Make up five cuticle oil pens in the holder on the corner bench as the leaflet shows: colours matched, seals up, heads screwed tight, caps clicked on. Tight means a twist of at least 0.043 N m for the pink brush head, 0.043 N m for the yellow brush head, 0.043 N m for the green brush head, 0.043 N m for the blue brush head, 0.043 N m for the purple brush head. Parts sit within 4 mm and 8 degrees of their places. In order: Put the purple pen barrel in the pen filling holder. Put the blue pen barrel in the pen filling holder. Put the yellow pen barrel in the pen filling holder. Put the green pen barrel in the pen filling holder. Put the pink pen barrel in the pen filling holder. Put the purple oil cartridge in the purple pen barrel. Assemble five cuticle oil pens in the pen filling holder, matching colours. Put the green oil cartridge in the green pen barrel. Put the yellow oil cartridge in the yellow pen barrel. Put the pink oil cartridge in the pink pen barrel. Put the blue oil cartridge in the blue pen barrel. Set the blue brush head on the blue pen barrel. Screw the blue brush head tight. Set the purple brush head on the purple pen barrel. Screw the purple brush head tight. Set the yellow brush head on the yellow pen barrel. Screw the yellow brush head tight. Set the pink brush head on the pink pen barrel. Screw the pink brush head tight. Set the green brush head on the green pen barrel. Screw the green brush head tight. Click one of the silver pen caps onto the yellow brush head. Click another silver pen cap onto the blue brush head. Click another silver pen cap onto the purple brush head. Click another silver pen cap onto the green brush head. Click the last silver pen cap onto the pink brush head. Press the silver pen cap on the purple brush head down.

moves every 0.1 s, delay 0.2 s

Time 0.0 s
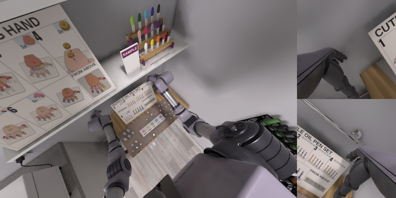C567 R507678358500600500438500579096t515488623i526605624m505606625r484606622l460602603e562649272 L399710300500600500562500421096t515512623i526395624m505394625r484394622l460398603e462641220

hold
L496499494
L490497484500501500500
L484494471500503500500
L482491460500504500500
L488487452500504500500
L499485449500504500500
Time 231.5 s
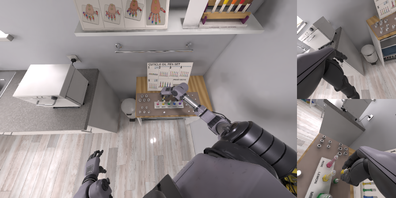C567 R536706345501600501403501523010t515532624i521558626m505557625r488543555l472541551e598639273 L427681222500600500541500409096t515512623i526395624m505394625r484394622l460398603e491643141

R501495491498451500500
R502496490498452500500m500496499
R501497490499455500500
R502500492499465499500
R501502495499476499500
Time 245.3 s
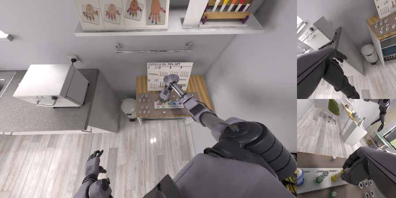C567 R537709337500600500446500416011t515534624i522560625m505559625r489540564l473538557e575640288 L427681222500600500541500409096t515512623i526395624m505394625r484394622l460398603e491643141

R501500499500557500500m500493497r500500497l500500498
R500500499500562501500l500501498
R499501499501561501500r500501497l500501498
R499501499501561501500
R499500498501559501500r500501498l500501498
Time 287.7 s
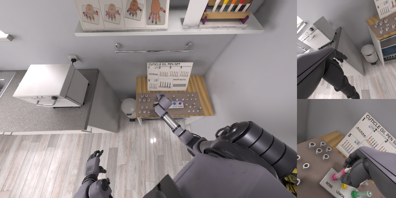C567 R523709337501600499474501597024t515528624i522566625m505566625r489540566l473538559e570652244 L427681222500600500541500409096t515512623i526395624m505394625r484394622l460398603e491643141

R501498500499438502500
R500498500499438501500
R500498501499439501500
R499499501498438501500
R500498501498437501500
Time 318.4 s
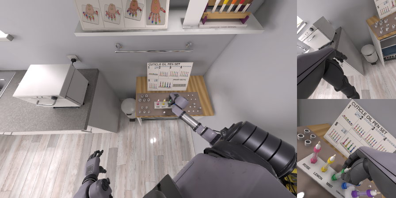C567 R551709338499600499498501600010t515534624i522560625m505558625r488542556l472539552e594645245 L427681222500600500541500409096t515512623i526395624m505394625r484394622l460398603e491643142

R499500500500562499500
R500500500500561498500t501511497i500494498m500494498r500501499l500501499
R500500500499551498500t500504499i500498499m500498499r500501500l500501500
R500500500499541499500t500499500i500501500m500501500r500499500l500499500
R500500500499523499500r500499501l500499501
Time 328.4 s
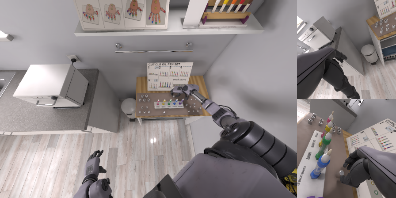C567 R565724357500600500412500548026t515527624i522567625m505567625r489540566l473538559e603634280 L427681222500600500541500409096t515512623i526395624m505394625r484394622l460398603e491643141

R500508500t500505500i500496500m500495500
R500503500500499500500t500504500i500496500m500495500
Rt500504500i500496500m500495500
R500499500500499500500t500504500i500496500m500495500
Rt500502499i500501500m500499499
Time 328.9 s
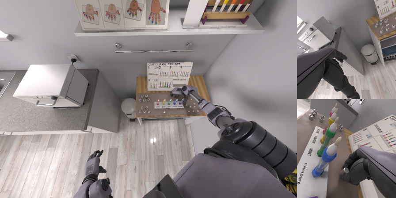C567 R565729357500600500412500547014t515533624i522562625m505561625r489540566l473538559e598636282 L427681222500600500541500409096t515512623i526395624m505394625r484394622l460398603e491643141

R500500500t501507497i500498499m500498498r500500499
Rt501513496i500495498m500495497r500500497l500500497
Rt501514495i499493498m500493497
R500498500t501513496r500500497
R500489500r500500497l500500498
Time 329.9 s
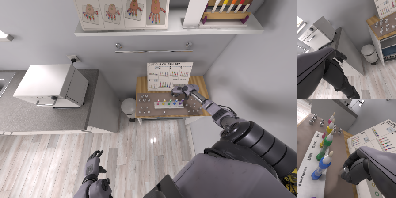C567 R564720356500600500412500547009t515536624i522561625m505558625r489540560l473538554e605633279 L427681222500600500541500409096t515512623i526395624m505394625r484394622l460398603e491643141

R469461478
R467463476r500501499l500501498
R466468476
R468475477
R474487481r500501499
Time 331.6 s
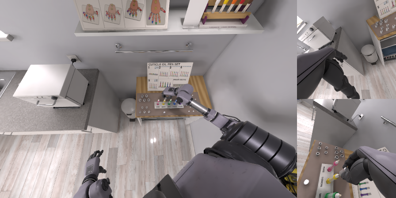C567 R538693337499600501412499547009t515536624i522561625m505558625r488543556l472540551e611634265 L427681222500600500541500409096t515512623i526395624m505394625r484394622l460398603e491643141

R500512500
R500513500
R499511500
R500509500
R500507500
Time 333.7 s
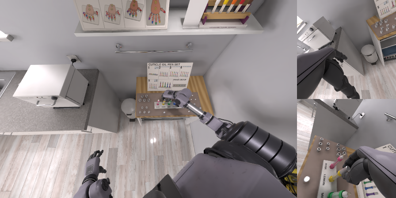C567 R537708340497600503412496547007t514537623i522561625m505556624r488543556l472540551e604643263 L425686224500600500540500409096t515512623i526395624m505394625r484394622l460398603e489647144

hold
R500504498
R500501500t503516494i499489496m500494498
R500500500499499500500t501506498i500496499m500498499
R500500500499498500500t500499500i500499500m500500499
Ri500501500m500501500
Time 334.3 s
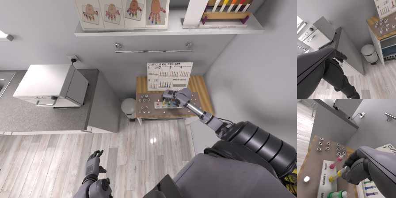C567 R538704338497600503412496546007t515537623i522562625m505556624r488543556l472540551e606639261 L427681222500600500541500409096t515512623i526395624m505394625r484394622l460398603e491643141

Rm500501500
R500501500t500500499i500501500m500501500
Rt500497500i500502500m500503500
Rt500492500i501506499m500510500r500499503l500499502
Rt500491501i501507500m500511501r500498506l500499504
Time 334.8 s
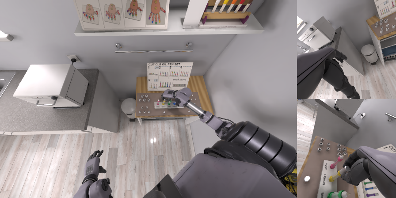C567 R538704338497600502411497545011t515534623i522564626m505558624r488543556l472540551e606638262 L427681222500600500541500409096t515512623i526395624m505394625r484394622l460398603e491643141

Rt500494501i500504500m500507501r500498508l500499505
R500498500t500499500i500499500m500501501l500499505
R499490500499501499500i500497500r500500504l500499504
R502480500498503497500t500501500r500500502l500499503
R514475501498507498500
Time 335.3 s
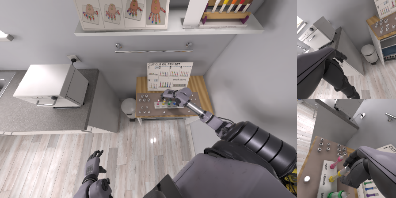C567 R538703338498600502411497545027t515526624i522569625m505567625r489540564l473538557e606638262 L427681222500600500541500409096t515512623i526395624m505394625r484394622l460398603e491643141

R529475500499512499500i500499500r500500501l500500501
R543483499500519500500
R550491499500525500500
R553497499500529500500
R552500499500530500500
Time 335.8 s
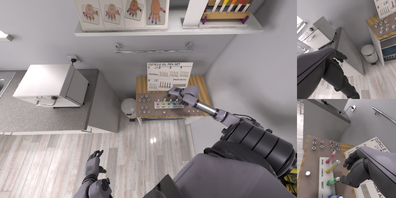C567 R551692337500600500424500564025t515527624i522567625m505567625r489540566l473538559e621626265 L427681222500600500541500409096t515512623i526395624m505394625r484394622l460398603e491643141

R552504498500533500500
R552507498501535500500
R554511498501537500500
R555514499501538500500
R553518499500537500500
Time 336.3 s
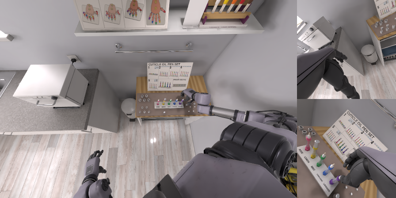C567 R579693337500600500472500596025t515527624i522567625m505567625r489540566l473538559e637604266 L427681222500600500541500409096t515512623i526395624m505394625r484394622l460398603e491643141

R551522499500536500500
R548528499500534499500
R543533499500531499500
R534539499500527500500
R524540499500522500500
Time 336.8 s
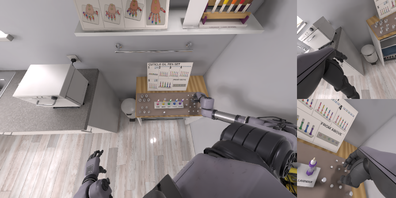C567 R605705336500600500535500594025t515527624i522567625m505567625r489540566l473538559e636607259 L427681222500600500541500409096t515512623i526395624m505394625r484394622l460398603e491643141

R513535498500516499500
R505526499500510499500
R501515499
R500506500500502500500
hold
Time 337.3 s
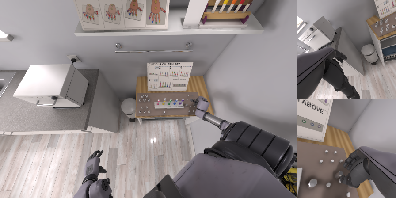C567 R614722336500600500562500578025t515527624i522567625m505567625r489540566l473538559e623626253 L427681222500600500541500409096t515512623i526395624m505394625r484394622l460398603e491643142

hold
R498507500
R498514501t500501500i500499500m500499500
R498517501t500504500i500495500m500496500
R500514501m500496500
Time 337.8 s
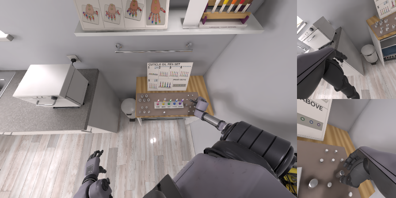C567 R614724336500600500563500578025t515527624i522567625m505567625r489540566l473538559e621628253 L427681222500600500541500409096t515512623i526395624m505394625r484394622l460398603e491643141

R500509500500499499500t500504500i500495500m500496500
R500503500t500504500i500495500m500495500
R500500500500499500500i500495500
Rt500504500i499495500m500495500
R500500500500499500500t500499500i500500499m500495500
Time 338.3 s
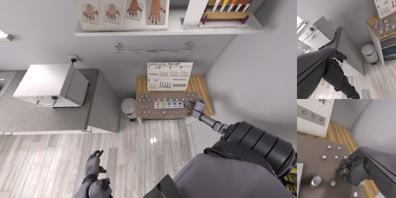C567 R614729336500600500562500578013t515532624i522560626m505560625r489540566l473538559e616633253 L427681222500600500541500409096t515512623i526395624m505394625r484394622l460398603e491643142

Rt501501500i500499500m500499500
Rt501507498i500496499m500499499r500500499
Rt501513496i499493498m500497498r500500497l500500497
R500498500t501509497i500495498m500498498
R500490500t501509497i500494498m500497498r500500497
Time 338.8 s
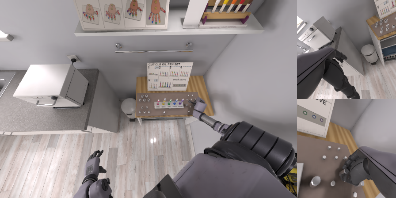C567 R614729336500600500561500579011t515532624i521558626m505558625r489540565l473538559e616633253 L427681222500600500541500409096t515512623i526395624m505394625r484394622l460398603e491643141

R499480500t501510497m500496498r500500497l500500498
R496468500l500500498
R490460501t502511497i499493498m500495498r500500497l500500498
R481456501t502512497i499492498l500501498
R472457501t502514496i499491497m500494498r500501497l500501498
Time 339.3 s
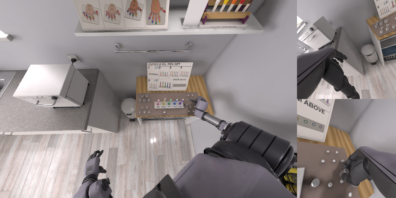C567 R612719336500600500561500579010t514533624i521558626m505558625r489541561l473538555e622627253 L427681222500600500541500409096t515512623i526395624m505394625r484394622l460398603e491643141

R466461501l500501498
R462465501r500501498l500501498
R458469502r500501498
R455473502
R452478502
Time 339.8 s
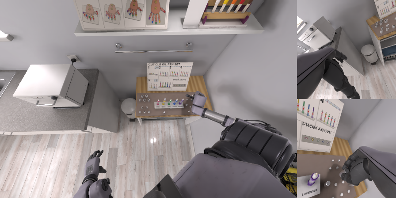C567 R596698337500600500561500579009t514534624i521558626m505558625r488542557l472539552e629618257 L427681222500600500541500409096t515512623i526395624m505394625r484394622l460398603e491643141

R452483502
R453491502
R457498502
R470507501
R483512501
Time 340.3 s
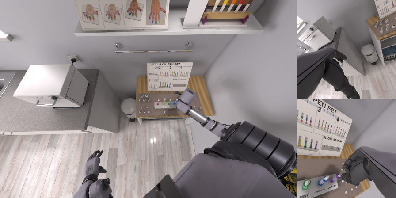C567 R572689338500600500561500579009t514534624i521558626m505558625r488542556l472539552e610637253 L427681222500600500541500409096t515512623i526395624m505394625r484394622l460398603e491643142

R494509500
hold
hold
hold
R500502501502500500500
R500504501503500500500
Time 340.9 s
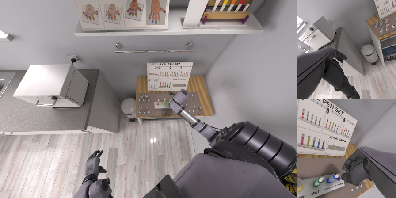C567 R565692338500600500561500579009t514534624i521558626m505558625r488542556l472539552e596645250 L427681222500600500541500409096t515512623i526395624m505394625r484394622l460398603e491643141

R500506500503500500500
R500507500
R500510500
R500513500
R500512500
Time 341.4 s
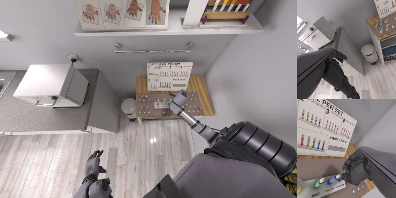C567 R565694338500600503561497579009t514534624i521558626m505558625r488542556l472539552e595645249 L427681222500600500541500409096t515512623i526395624m505394625r484394622l460398603e491643141

R500511500
R500509501
R500507500
R500504500
hold
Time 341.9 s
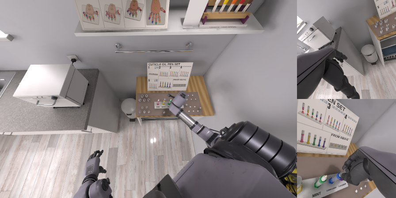C567 R565701338500600503561497579009t514534624i521558626m505558625r488542556l472539552e593646248 L427681222500600500541500409096t515512623i526395624m505394625r484394622l460398603e491643141

hold
hold
Rt501507498i500496498m500497498
Rt500501500i500499500m500499500
Rt500499500i500501500m500501500
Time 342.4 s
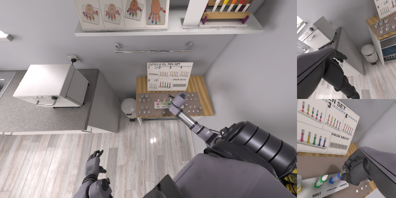C567 R565702339500600503561497579009t514534624i521558626m505558625r488542556l472539552e593646247 L427681222500600500541500409096t515512623i526395624m505394625r484394622l460398603e491643141

hold
Rt500499500i500501500m500501500
Ri500501500m500502500
Rt500495500i500505500m500506500
Rt501496500i501506500r500498505l500499504
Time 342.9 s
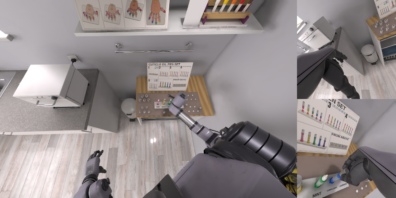C567 R565702338500600503561497579013t514531624i522560626m505559625r488542556l472539552e593646247 L427681222500600500541500409096t515512623i526395624m505394625r484394622l460398603e491643141

Rr500497506
Rt501500500i500502500r500498506l500499505
Rt500501500r500500505l500499504
Rr500501504l500499504
Rr500500503
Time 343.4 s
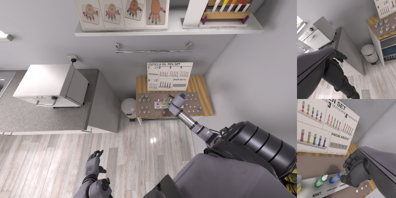C567 R565702338500600503561497579023t515528624i522565626m505565625r489540562l473538556e593646247 L427681222500600500541500409096t515512623i526395624m505394625r484394622l460398603e491643141

hold
Rr500500501
R500500500499500500500
R500499499497500500500
R501499499497500500500t500504500i500495500m500496500
Rt500505500i499493500m500495500
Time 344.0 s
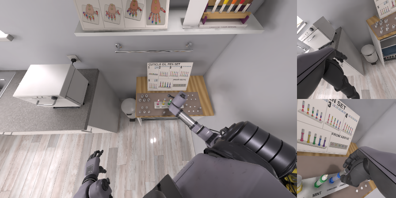C567 R565702338500600502561498579022t515528624i522565626m505565625r489540566l473537560e593646248 L427681222500600500541500409096t515512623i526395624m505394625r484394622l460398603e491643141

Rt500505500i499493499m500495500
R500500500t500505500i499493499m500495500
Rt501500500i500498500m500495500
Rt501500500m500495500
Rt501505499i500497499m500499499
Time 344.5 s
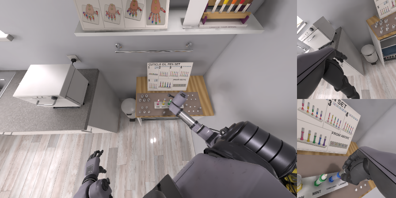C567 R565701338500600500561500579012t514532625i521559626m505559626r489540566l473537560e593646248 L427681222500600500541500409096t515512623i526395624m505394625r484394622l460398603e491643141

Rt500512497i500494498m500498498r500500498l500500499
Rt500515496i499493498m500497498r500500497l500500497
Rt501513496r500500497
Rm500495498r500500497l500500497
Ri499492497r500500497l500500498
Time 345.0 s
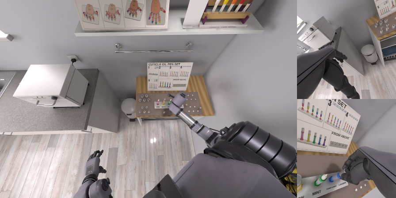C567 R565701338500600500561500579010t514534625i521559626m505558625r489540564l473537558e593646249 L427681222500600500541500409096t515512623i526395624m505394625r484394622l460398603e491643141

Rt502511497r500500497l500500498
hold
Rr500501497l500501498
hold
R500501500t502517495i499491497m500493497r500501498l500501498
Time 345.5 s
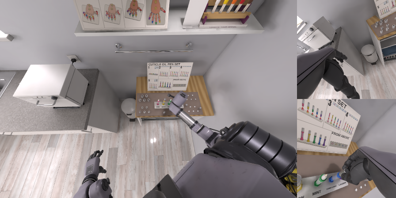C567 R565701338500600500561500579009t514533625i521558626m505557625r489540560l473537555e593646249 L427681222500600500541500409096t515512623i526395624m505394625r484394622l460398603e491643141

R500502500t502519493i499489496m500492496r500501498l500501498
R500504499t503520493
R500506498t503520493i499488496m500492496r500501499l500501499
R500507497t503523492i499487495m500491496r500501499l500501499
R501509497t503525490i499485494m500490495
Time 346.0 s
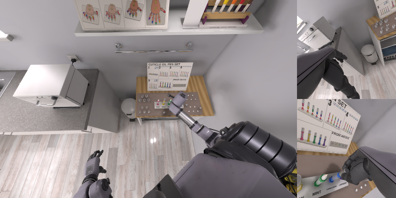C567 R565702338500600501561499579008t514534624i521558626m505557625r488542556l472539552e593646248 L427681222500600500541500409096t515512623i526395624m505394625r484394622l460398603e491643141

R501510496t504526489m500489495
R500510496
R500509497
R500508497
hold
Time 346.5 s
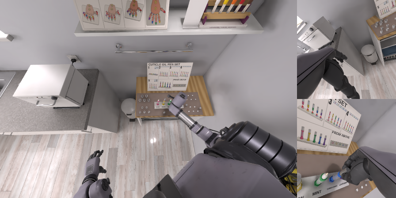C567 R564708340500600501561499579008t514534624i521558626m505556624r488543556l472540551e591650250 L425686224500600500540500409096t515512623i526395624m505394625r484394622l460398603e489647144

hold
R500504498
R500501500t503520493i499488496m500492497
R500500501499499501500t501507498i500496499m500497499
Rt500499500i500500499m500500499
R501501500500499500500i500500499m500501500
